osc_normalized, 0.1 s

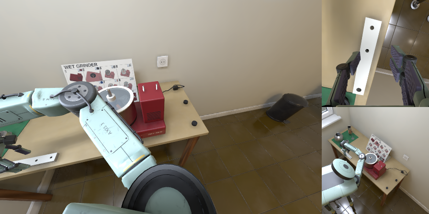R 298 600 872, 6 -2 -100, -83 -56 -4, 58. Base. Head 8 47. Camera 235 11 1346, 68 9 -73, 14 -99 0

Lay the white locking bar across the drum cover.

[0.003, 0.104, -0.051, 0.001, 0.028, -0.108, 0.03, 0.000, 0.000, 0.000, 0.000, 0.000]
